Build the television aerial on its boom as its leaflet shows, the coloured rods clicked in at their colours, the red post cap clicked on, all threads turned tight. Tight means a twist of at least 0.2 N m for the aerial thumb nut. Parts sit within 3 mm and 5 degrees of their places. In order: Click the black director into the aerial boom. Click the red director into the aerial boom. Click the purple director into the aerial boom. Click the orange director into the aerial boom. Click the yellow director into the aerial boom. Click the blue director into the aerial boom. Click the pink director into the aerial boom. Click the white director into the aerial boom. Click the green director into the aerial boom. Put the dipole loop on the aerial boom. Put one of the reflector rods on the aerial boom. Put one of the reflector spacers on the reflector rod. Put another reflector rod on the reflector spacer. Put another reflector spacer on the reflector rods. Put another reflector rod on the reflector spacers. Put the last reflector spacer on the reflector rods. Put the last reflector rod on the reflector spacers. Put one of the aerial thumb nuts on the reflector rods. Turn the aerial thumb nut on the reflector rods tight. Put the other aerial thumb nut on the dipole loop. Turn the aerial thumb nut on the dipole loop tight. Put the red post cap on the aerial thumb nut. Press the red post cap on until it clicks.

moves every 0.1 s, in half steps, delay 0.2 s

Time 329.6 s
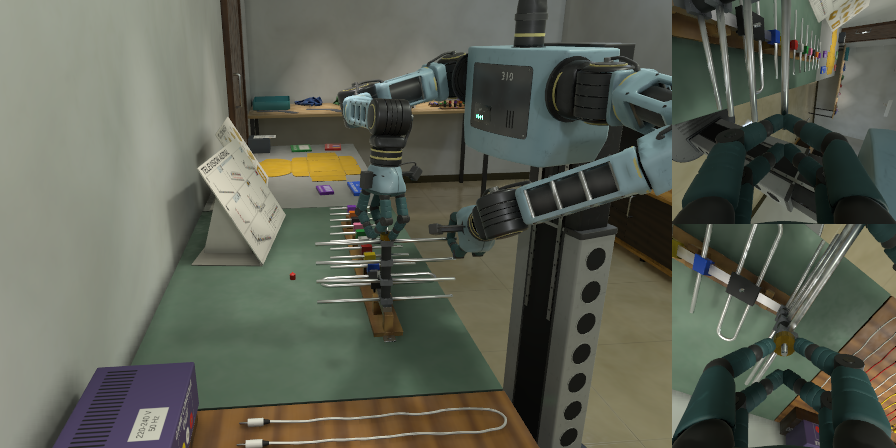C519 R518593501493600495556500417016t519484630i519517631m481504626r481494627e513541580 L559596503493550586496413550000t519504630i519494630m481495631r481506631e624532429

hold
hold
hold
Lt500492496i500513493m500516491r500484491
Lt500499499i500503498m500506497r500494497
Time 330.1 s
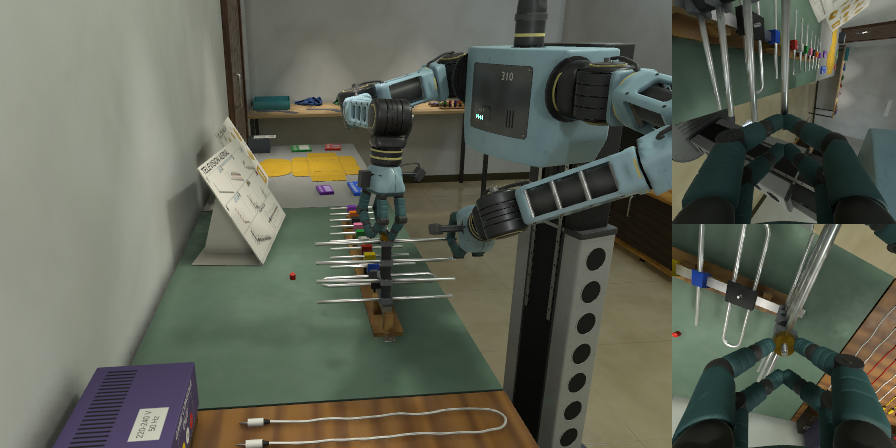C519 R518593502492600495545499411016t519484630i519517631m481504626r481494627e513542580 L559596503493550586496413550000t519504630i519494630m481495631r481506631e624532429

Rt500524488i499461475m500474481r500527481 Lt500500499i500501499m500504498r500496498
Rt500509497i500485494m500490495r500510495
Rt500499500i500501500m500501500r500499500
Rt500497500i500503500m500503500r500497500 Lt500499500m500505497
Rt500495500i500504500m500504500r500496500
hold
Rt500499500
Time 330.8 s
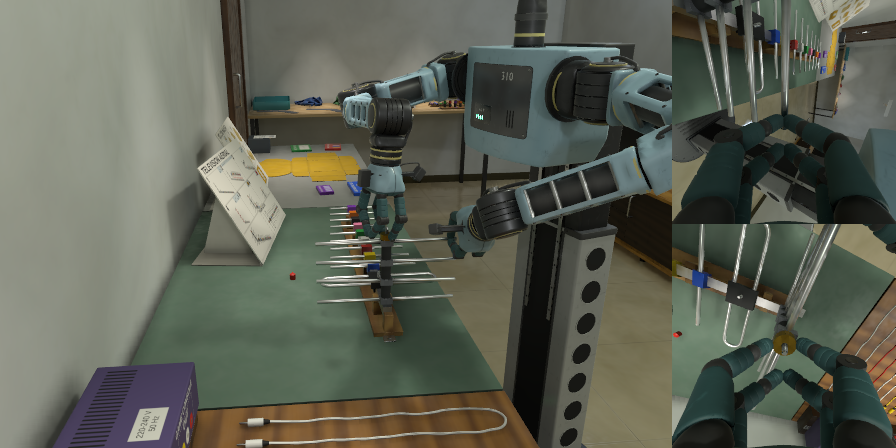C519 R518592502492600496545500411023t519481630i519520632m481506627r481491627e513542580 L559596503493550586496413550000t519506630i519493630m481494631r481506631e624532429

Rm500509502r500493502 Li500503499m500504498r500496498
R502500502500496500500t500500501m500511503r500491503 Lt500498499
R504500498500474500500m500511503r500491503
R506500495500446500500t500499501m500508502r500493502
R511498491500408500500
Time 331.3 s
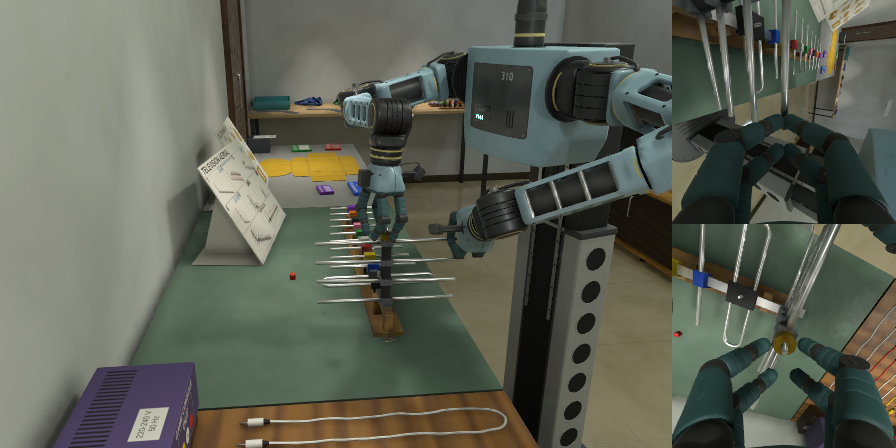C519 R518592502492600496546500411027t519479631i519522632m481516629r481483629e513542580 L559596503493550586496413550000t519506630i519493630m481494631r481506631e624532429

R515498489500378502500
R519498492500358502500
R523498494500352502500
R520498498500368502500r500499500 Lr500497498
R518498502500392500500
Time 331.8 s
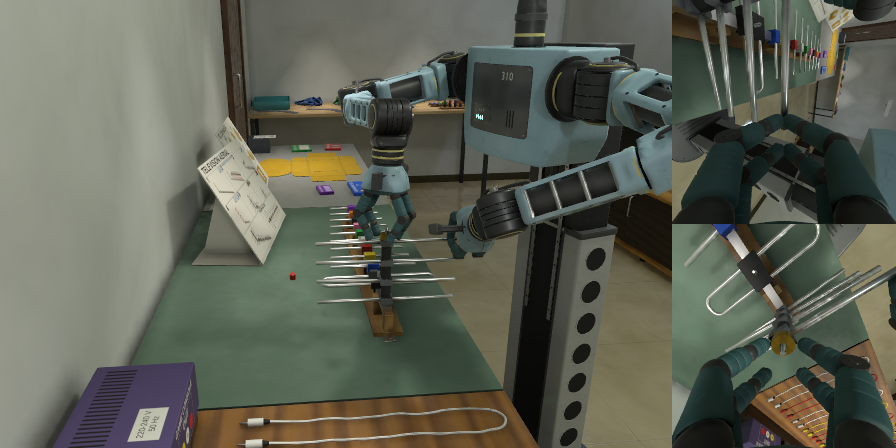C519 R520592500496600492592500461028t519478631i519522632m481522631r481478631e513540580 L559596503493550586496413550000t519506630i519493630m481494631r481506631e624532429

R512500503500430500500 Lt500498500m500504498
hold
hold
hold
Lt500497499
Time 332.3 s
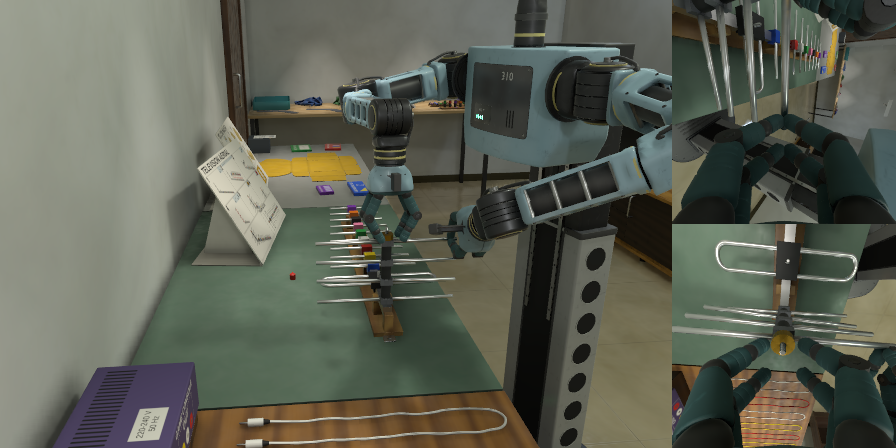C519 R523592499501600492598500518028t519478631i519522632m481522631r481478631e513539580 L559596503493550586496413550000t519506631i519493630m481494631r481507631e624532429

Li500504499
Rt500506499i500494499m500496500r500504500
Lt500498499
R500498502t500506500i500494500r500504501
Rt500499500i500499500m500496500r500504500 Lm500503498
Ri500500499m500496501r500505500
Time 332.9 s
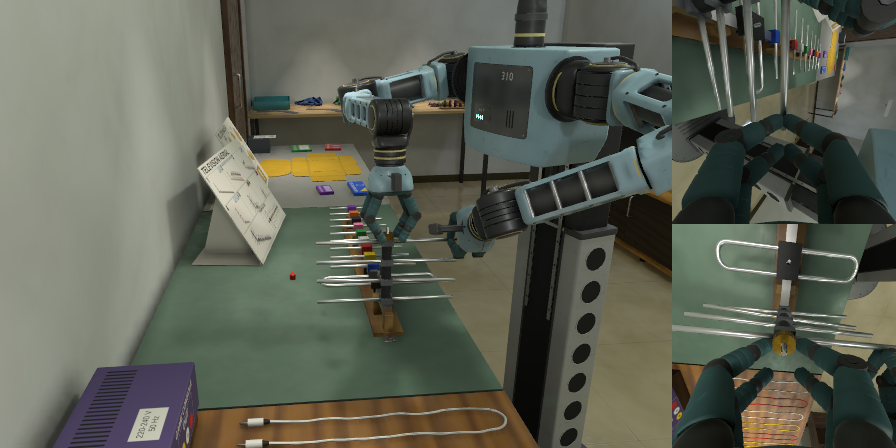C519 R523592499501600491598500519022t519481631i519519631m481519631r481481631e513539580 L559596503493550586496413550000t519506631i519493631m481494631r481507631e624532429

Rr500505500
Rt500507498i500489497m500493498r500509497
Rt500521491i500470486m500475486r500526486
Rt500531483i500456471m500462471r500538471
Rt500533480i500454465m500465470r500534470 Li500503498
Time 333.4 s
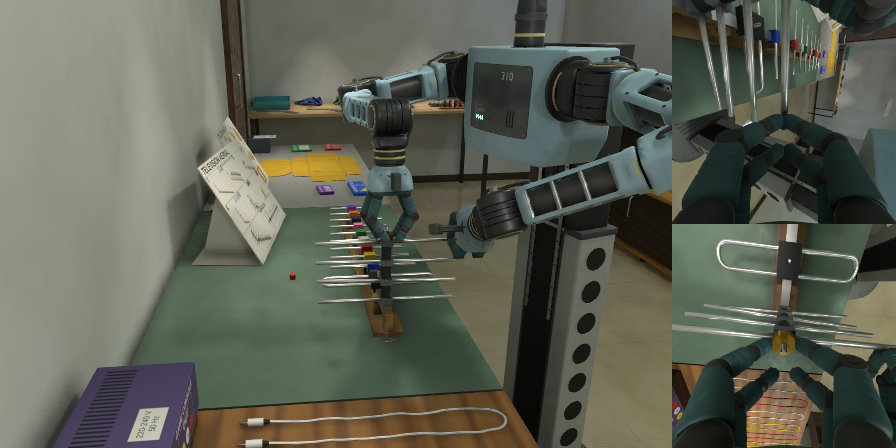C519 R523592499501600492598500519020t519482631i519518631m481512630r481489630e513539580 L559596503493550586496413550000t519506631i519493631m481493630r481507630e624532429

Rm500467473r500532473
Ri500454464
Rt499531482
hold
hold
R500498502500510500500
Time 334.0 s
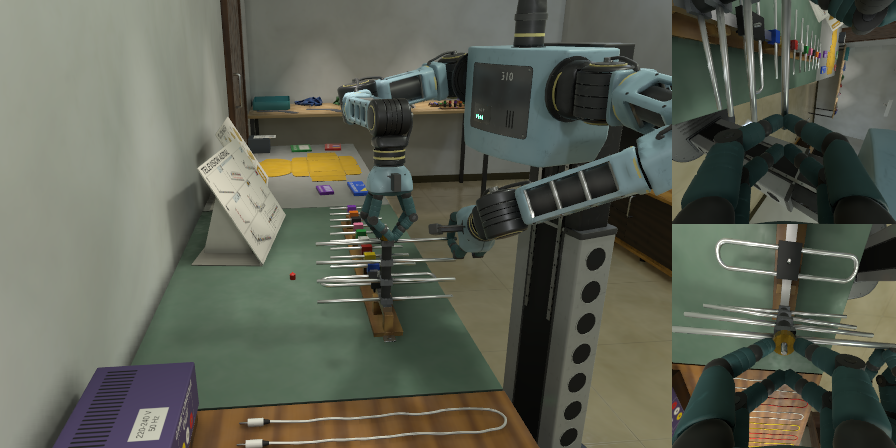C519 R523593499502600491598500519016t519484630i519517631m481505627r481496626e513539580 L559596503493550586496413550000t519506631i519492630m481493630r481507630e624532429

R498498502500520500500
R498498502500524500500
R498498502500522502500
R498498502500520502500
R498498502500518502500
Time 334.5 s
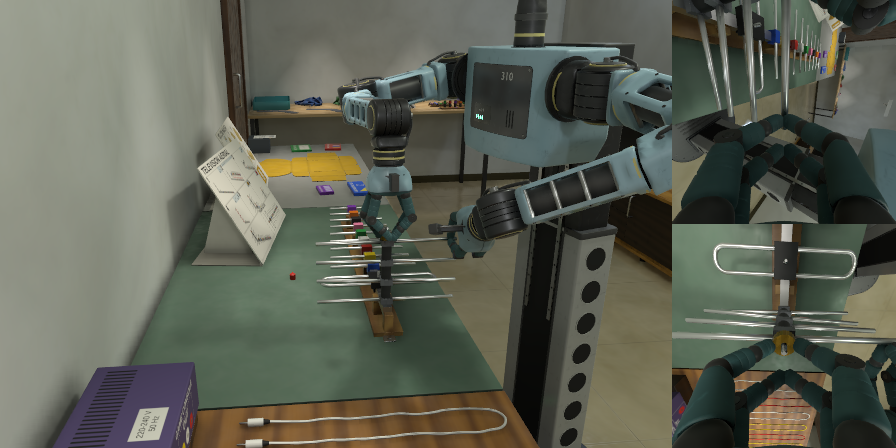C519 R523593499501600491599500511016t518484630i519516631m481505627r481496626e513539580 L559596503493550586496413550000t519506631i519492630m481493630r481507630e624532429

R498498504500518500500
R500498504500516500500
R498498504500516500500
R498498504500518500500
R498498504500520500500
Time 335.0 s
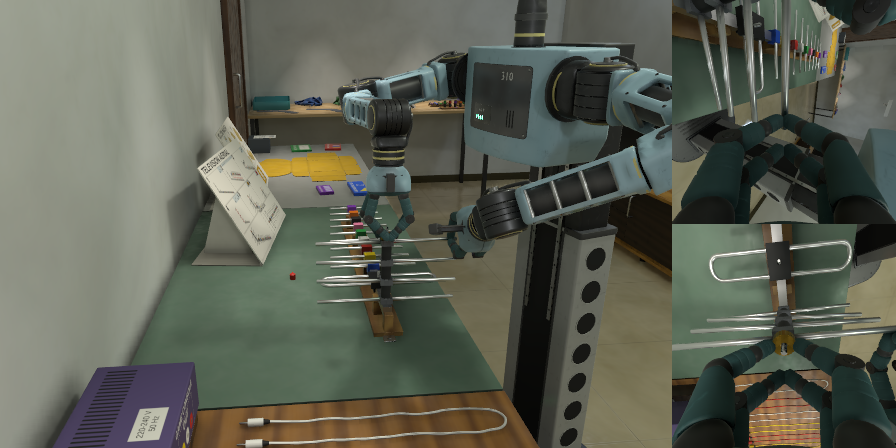C519 R522593499500600491600500499016t518484630i519516631m481505627r481496626e513539580 L559596503493550586496413550000t519506631i519492630m481493630r481507630e624532429

R498498504500524500500
R498498504500528502500
R498498504500530502500
R498498504500530500500
R496498504500530500500
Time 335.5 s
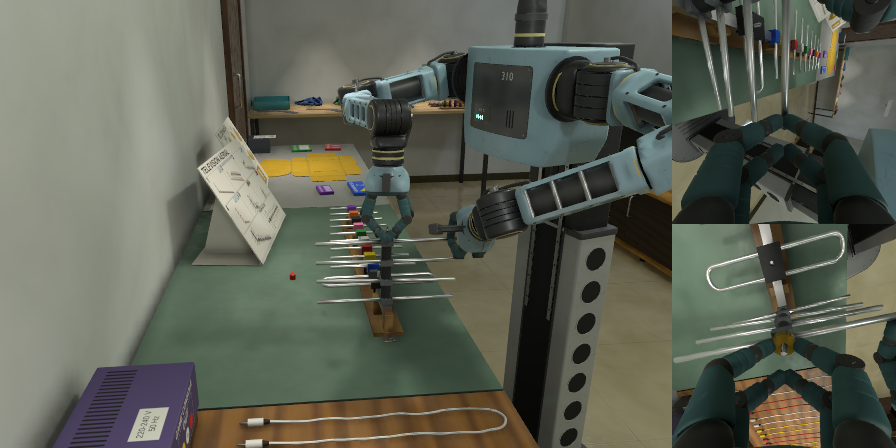C519 R521593499499600492599500485016t518484630i519516631m481505627r481496626e513540580 L559596503493550586496413550000t519506631i519492630m481493630r481507630e624532429

R496498504500530500500
R496498504500530500500
R498498504500530500500
R498498504500530500500
R497498506500530502500t501531482i499454463
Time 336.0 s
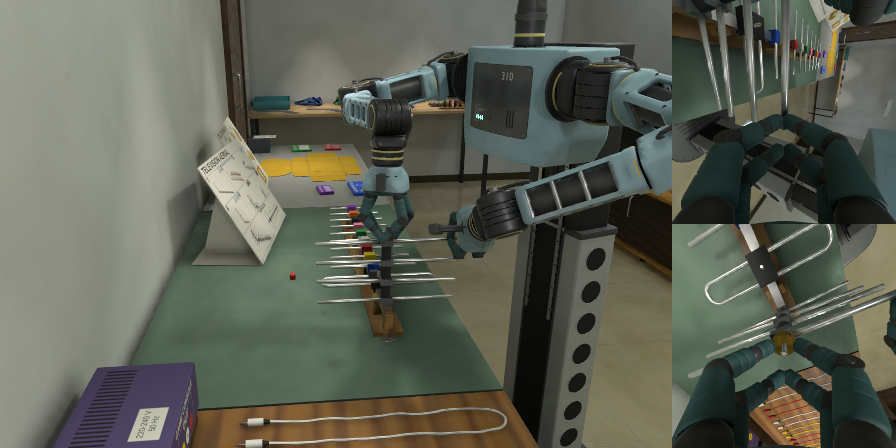C519 R520593499497600492594500465016t518484630i519516630m481505627r481496626e513540580 L559596503493550586496413550000t519506630i519492630m481493630r481507630e624532429

R497498506500530502500i499454463
R497498506500530502500i499454463
R497498506500530500500i499454463
R497498506500530500500i498454463
R496498506500530500500i498454463
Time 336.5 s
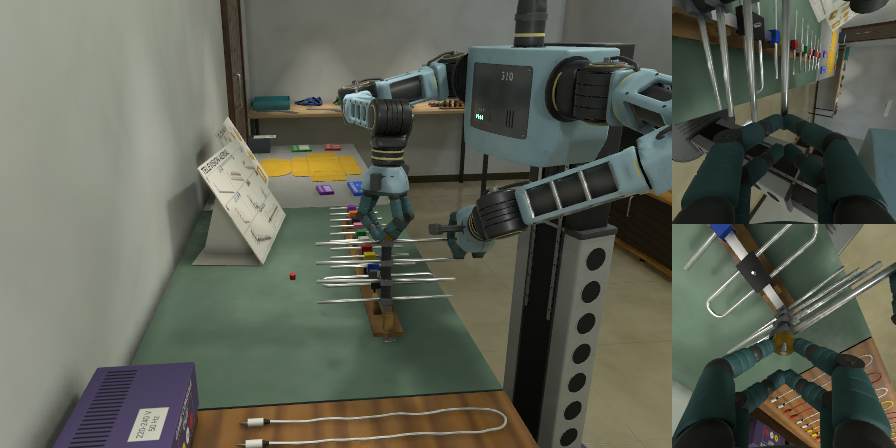C519 R520593500495600493585500447016t518484630i519516630m481505627r481496626e513540580 L559596503493550586496413550000t519506630i519492630m481493630r481507630e624532429

R497498506500530500500t501531483i498454463
R497498506500530500500i498454463
R497498506500530500500i498454463
R497498506500530500500i498454463
R497498508500528500500i498454463
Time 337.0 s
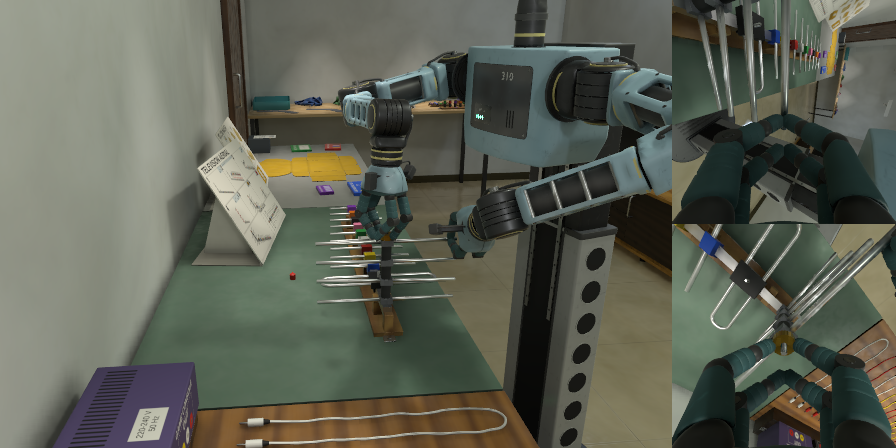C519 R519593500494600494573500431016t518484630i519516630m481505627r481496626e513540580 L559596503493550586496413550000t519506630i519492630m481493630r481507630e624532429

R497498508500528500500i498454463
R499498508500530500500i498454463
R499498508500530500500i498454463e502508496
R499498508500530500500i498454463e504512494
R499498508500528500500i498454463e502506496
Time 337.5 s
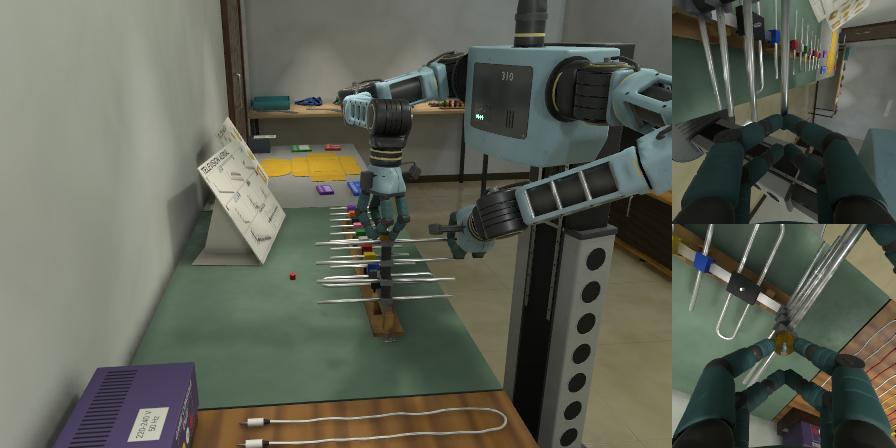C519 R518593501493600495558500419016t518484630i519516631m481505627r481496626e513541580 L559596503493550586496413550000t519506630i519492630m481493630r481507630e624532429

R499498506500522500500i498454463e502504496
Ri498454463
Ri498454463
Ri498454463
Ri498454462
